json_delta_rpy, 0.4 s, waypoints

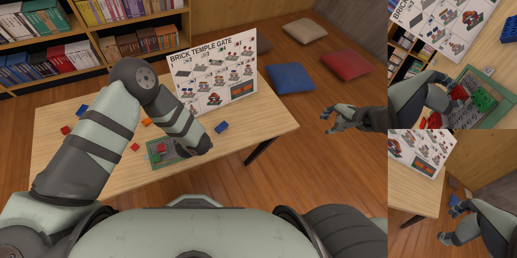R 390 -443 939, -2 0 -100, 98 -17 -2, 44, tips 13 11 104, 20 67 105, 5 68 105, -8 34 55. L 407 44 766, 1 3 -100, -95 -31 -2, 26, tips 12 -19 104, 20 -58 105, 5 -58 105, -9 -36 47. Base. Head 0 62. Camera 115 -2 1423, 47 0 -88, 0 -100 0

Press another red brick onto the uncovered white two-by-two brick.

{"right": {"position": {"x": 0.2, "y": 0.1, "z": 0.0}, "thumb": {"thumb_x": -0.1, "thumb_y": 0.3, "thumb_z": 0.0}, "index": {"index_x": 0.0, "index_y": 0.3, "index_z": 0.0}, "middle": {"middle_x": 0.3, "middle_y": 0.2, "middle_z": -0.1}, "ring": {"ring_x": 0.0, "ring_y": 0.1, "ring_z": -0.4}}, "left": {"position": {"x": -0.6, "y": 0.3, "z": 1.5}, "rotation": {"roll": -0.1, "pitch": 0.3, "yaw": 0.0}, "grip": 0.37, "thumb": {"thumb_x": 0.1, "thumb_y": 1.7, "thumb_z": 0.0}, "index": {"index_x": 0.1, "index_y": -1.7, "index_z": 0.0}, "middle": {"middle_x": -0.5, "middle_y": -2.3, "middle_z": 0.2}, "ring": {"ring_x": 0.0, "ring_y": -0.1, "ring_z": 0.0}}, "base": {"forward": 0.0, "left": -0.1, "turn_left": 0.0}}
